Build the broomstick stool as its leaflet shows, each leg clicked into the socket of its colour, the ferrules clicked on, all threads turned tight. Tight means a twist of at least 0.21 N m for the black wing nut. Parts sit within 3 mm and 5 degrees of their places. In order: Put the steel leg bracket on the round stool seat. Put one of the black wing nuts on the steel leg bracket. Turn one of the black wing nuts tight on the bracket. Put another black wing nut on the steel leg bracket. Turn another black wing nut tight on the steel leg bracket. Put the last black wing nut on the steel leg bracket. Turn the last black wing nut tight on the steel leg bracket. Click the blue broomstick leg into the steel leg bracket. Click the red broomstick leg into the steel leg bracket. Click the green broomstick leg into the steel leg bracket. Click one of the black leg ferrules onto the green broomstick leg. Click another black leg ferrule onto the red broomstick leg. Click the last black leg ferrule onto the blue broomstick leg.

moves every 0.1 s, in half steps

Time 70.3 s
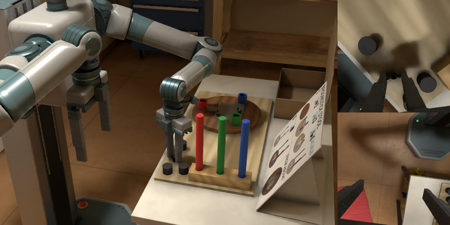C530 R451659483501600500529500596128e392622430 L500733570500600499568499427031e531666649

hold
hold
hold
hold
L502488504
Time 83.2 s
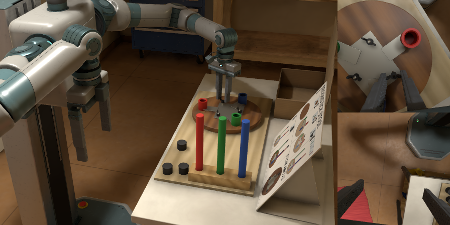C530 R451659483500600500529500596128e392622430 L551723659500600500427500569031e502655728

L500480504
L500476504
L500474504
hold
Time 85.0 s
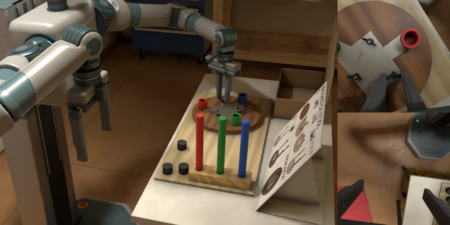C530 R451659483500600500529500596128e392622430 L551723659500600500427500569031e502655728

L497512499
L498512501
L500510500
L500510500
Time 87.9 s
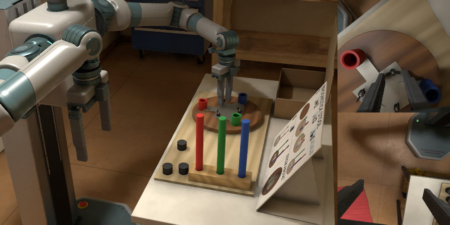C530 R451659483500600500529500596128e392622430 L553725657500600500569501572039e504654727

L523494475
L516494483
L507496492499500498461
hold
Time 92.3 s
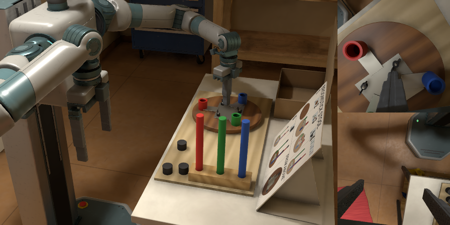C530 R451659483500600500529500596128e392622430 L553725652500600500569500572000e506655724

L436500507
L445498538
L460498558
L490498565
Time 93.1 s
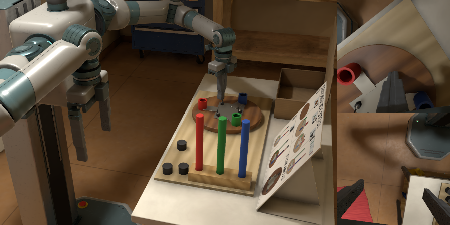C530 R451659483500600500529500596128e392622430 L551725665499600499569501572000e498651733

L557498467
L538498446
L512498434
L480498438
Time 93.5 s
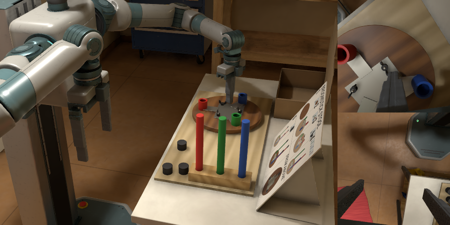C530 R451659483500600500529500596128e392622430 L557725656500600500569500572000e505654725

L455498451
L439498477
L433498504
L441498534
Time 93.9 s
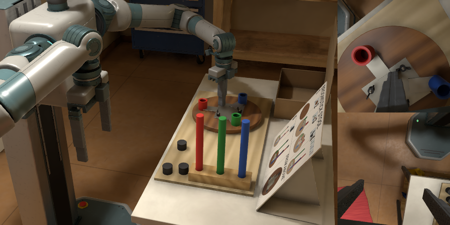C530 R451659483500600500529500596128e392622430 L548725653501600500569500572000e505655725

L455498554
L484500566
L511500564e473476531
L538500546
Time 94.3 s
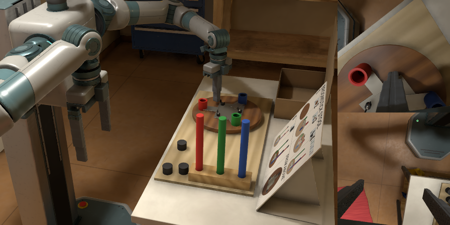C530 R451659483500600500529500596128e392622430 L545726663500600499569500572000e498652733

L552498523
L543492505
L524484499
L506478495
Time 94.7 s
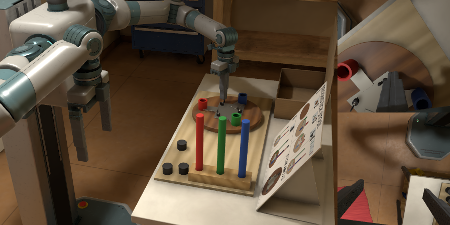C530 R451659483500600500529500596128e392622430 L552724665500600500569501572000e500651732

L497476490499500498540
L492480479500500500540
L492488470500500500539
L492494470
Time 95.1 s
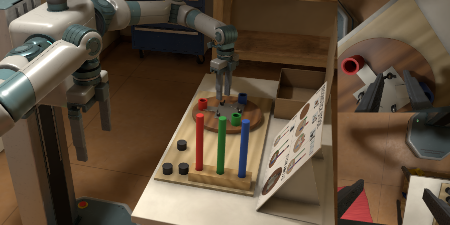C530 R451659483500600500529500596128e392622430 L551721661500600499569501572043e501651730

L493496477
hold
hold
hold
hold
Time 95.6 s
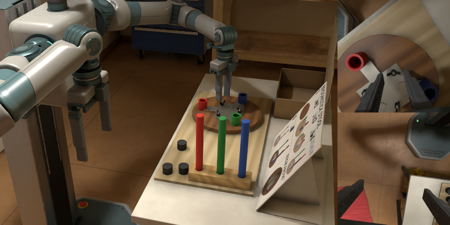C530 R451659483500600500529500596128e392622430 L551721659500600500569500572043e503652729

L500512500
L499524498500502500500
L497532499
L498532501
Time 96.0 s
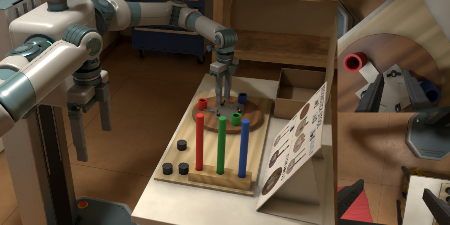C530 R451659483500600500529500596128e392622430 L551724658500600500570501572043e503653728

hold
L498510501
hold
hold
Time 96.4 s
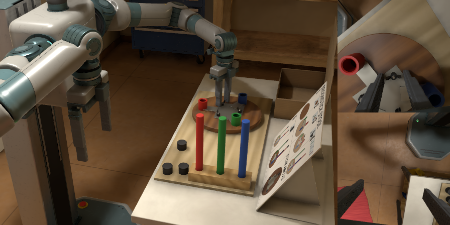C530 R451659483500600500529500596128e392622430 L551727658500600500570500572043e502654728

hold
L498498501500500500460
L498498501500500500460
L498498501500500500460
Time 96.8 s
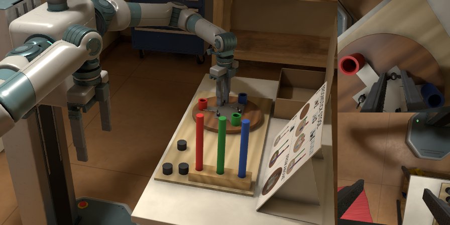C530 R451659483500600500529500596128e392622430 L551727658500600500570500572031e502654728

hold
L498498501500520500500
L498498501500558500500
L498498501500594500500
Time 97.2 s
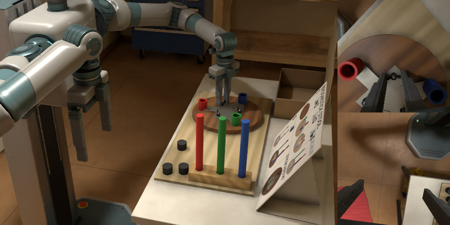C530 R451659483500600500529500596128e392622430 L551727658500600500582500557031e502654728

L498498501499612498500
L498498501499616498500e503488501
L498498501499616498500
L500498500499616498500
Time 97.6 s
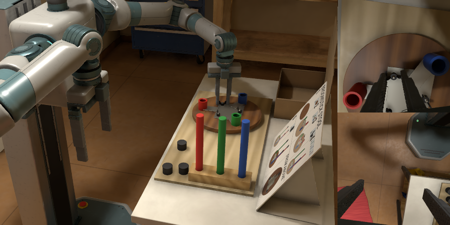C530 R451659483500600500529500596128e392622430 L551727658500600500600500490031e503652728

L500498500499618498500
L500498500499604498500
L500498500499582498500
L500498500499560498500
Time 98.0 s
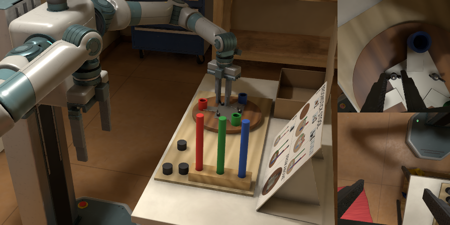C530 R451659483500600500529500596128e392622430 L551727658500600500577500436031e503652728

L500498500499550498500
L500498500499546498500
L500498500499546498500
L500498500499546498500
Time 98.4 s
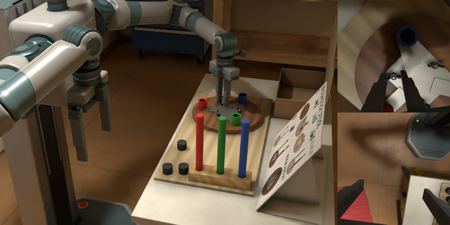C530 R451659483500600500529500596128e392622430 L551727658500600500557500418031e503651728

L500498500500548500500
L500498500500540500500
hold
hold
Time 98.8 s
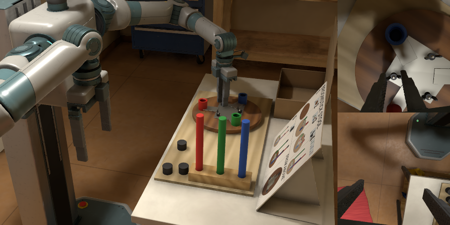C530 R451659483500600500529500596128e392622430 L551727658500600500539500408031e503651728

hold
hold
L500498500500502500511
hold
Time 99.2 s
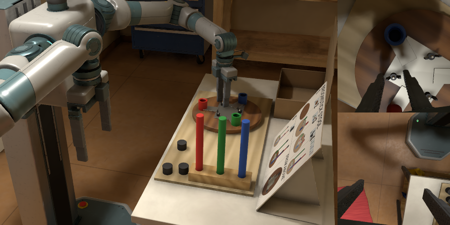C530 R451659483500600500529500596128e392622430 L551727658500600500539500408042e503651728

L498498501
hold
L496486502
L498466501e502482504
L498432501499500498504e503468505
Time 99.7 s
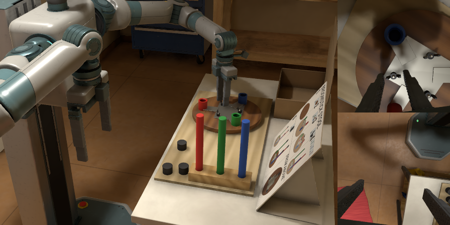C530 R451659483500600500529500596128e392622430 L551725658500600500538500408042e503650728

L498398501
L500370491
L506356477
L515366445
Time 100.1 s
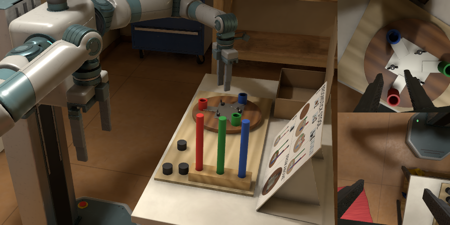C530 R451659483500600500529500596128e392622430 L551705657501600500538499408046e505643729

L525394407
L534426376
L541450357e593488373
L544464351e587486365
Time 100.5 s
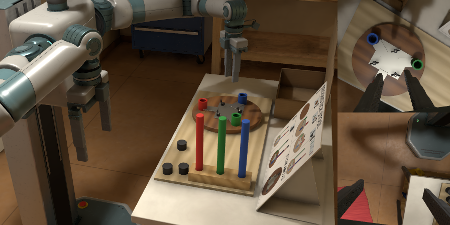C530 R451659483500600500529500596128e392622430 L557690638500600500538500408046e519639713

L543468349500500500500e579482358
L543470349e568464359
L543468349e559456354
Re502502499 L543468349e546460350
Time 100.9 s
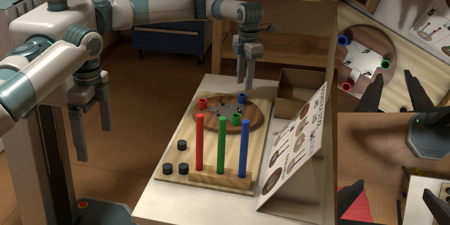C530 R451659483500600500529500596128e392622430 L565685611499600500538500408046e532634688

L543470349e539472344
L541470350e528476341
L539472349e517476337
L525470349e506474336
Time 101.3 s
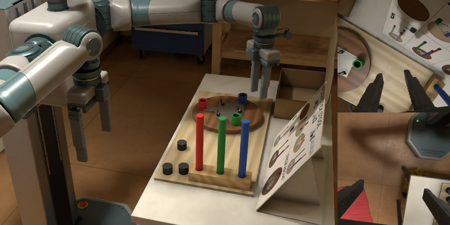C530 R451659483500600500529500596128e392622430 L573680585499600500538501408046e538628660

Re504500500 L503470349e494472344
L470472354
L439470360
L419474373
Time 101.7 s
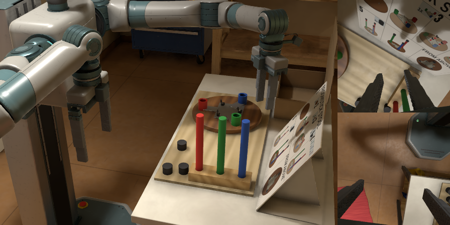C530 R451659483500600500529500596128e392622430 L570675558499600500538501408046e536624635

L413476383
L422480402
L438484426e479486430
L460490455
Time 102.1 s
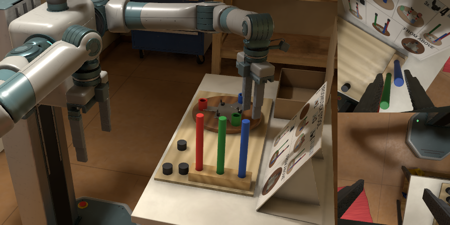C530 R451659483500600500529499596128e392622430 L557671539500600500538500408046e533622619

L479494479
hold
hold
hold
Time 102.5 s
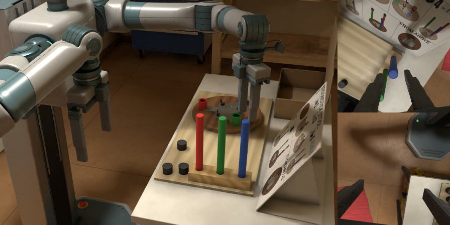C530 R451659483500600500529500596128e392622430 L554671536500600500538500408046e532621617

hold
L497512504
L496530504
L496550504
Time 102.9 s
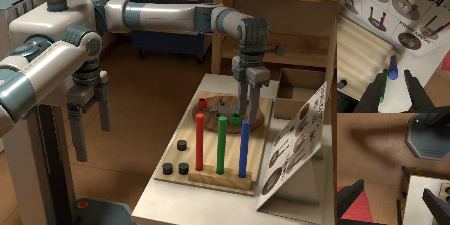C530 R451659483500600500529499596128e392622430 L554674536500600500538500408046e532622617

L497560504
L499566503
L499562503
L497550504
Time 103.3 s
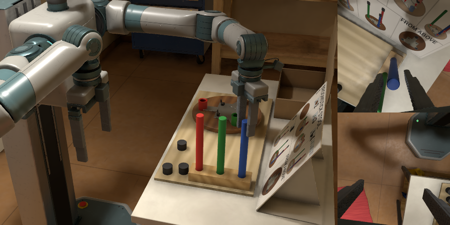C530 R451659483500600500529499596128e392622430 L554685536500600500538500408046e533629618

L497534504
hold
L499506503
hold
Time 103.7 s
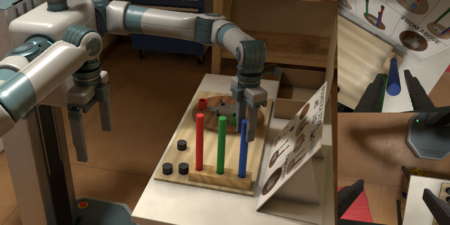C530 R451659483500600500529499596128e392622430 L554689537500600500538500408046e533632619

L499498503500502500460
L499498503500502500460
L499496503500500500460
L498496501500500500490
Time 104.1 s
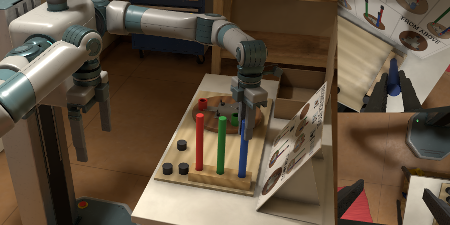C530 R451659483500600500529499596128e392622430 L554689537500600500538500407023e533632619

L496496502500500500490
L496498502500500500490
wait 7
L500496504
hold
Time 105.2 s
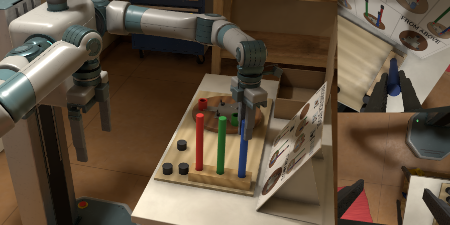C530 R451659483500600500529499596128e392622430 L554689536500600500538500407023e533632618

hold
hold
L496474502
Re502504499 L497446504e498466496
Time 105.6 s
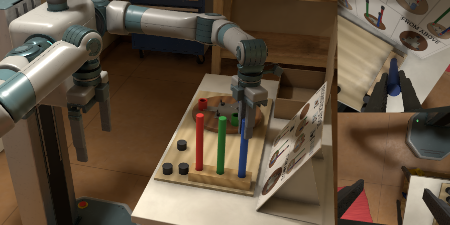C530 R451659483500600500529499596128e392622430 L554687537500600500538500407023e533632619

L497406504e496440496
L504378512500498500500
L520372539500496500500e499418521
L538386573500494500500e506416548
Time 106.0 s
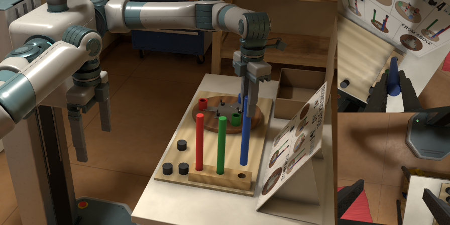C530 R451659483500600501529499596128e393623430 L556667540500600500539500408023e532620619

L558428612500490500500e518446585
L569470635498486501500e523482609
L566500650500484500500e523506623
L556510658500484500500e518512634
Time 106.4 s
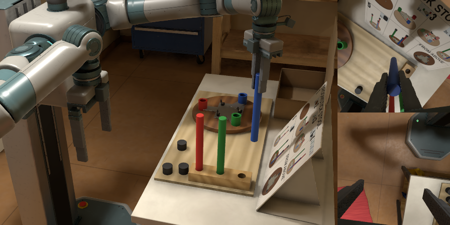C530 R451659483500600500529499596128e392622430 L567662563500600499546499411023e536614638

L535510661500484500500e509496643
L519510665500484500500e499494650
L507508666501482502500e490500650
L503510668501482502500e483512645
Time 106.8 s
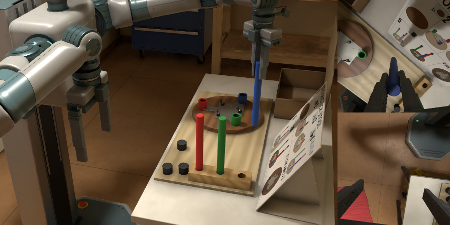C530 R451659483500600501529499596128e392622430 L571664591501600499555499417023e536614665

L501510667501482502500e473514643
L501512667501484502500
L501510667501484502500
L501510667500484500500
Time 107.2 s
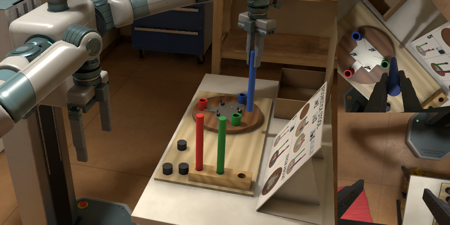C530 R451659483500600501529499596128e392623430 L571666620500600499563499423023e530616690

L501512667502484499500e446514621
L501512667502486499500
L500510661501490502500
L500508648501494502500
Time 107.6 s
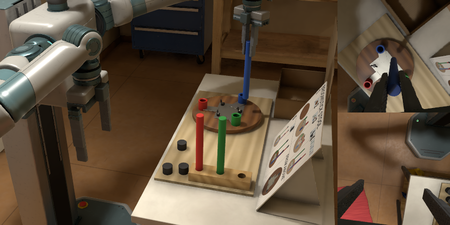C530 R451659483500600500529499596128e392623430 L572668649500600499569499428023e520619712

L499508619
L500506585502498499500
L499502547
L499498521
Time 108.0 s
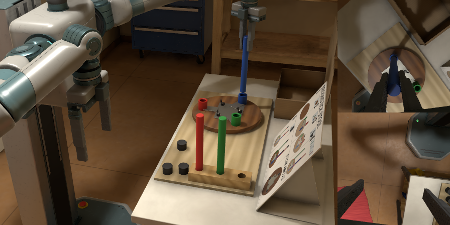C530 R451659483500600500529500596128e392623430 L572670664500600500570500429023e512622721

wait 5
L497498499
hold
L499498498
hold
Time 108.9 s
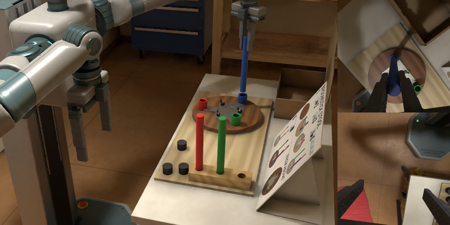C530 R451659483500600500529500596128e392623430 L572670664500600500570500429023e512622722

hold
hold
L497506499
L497514499
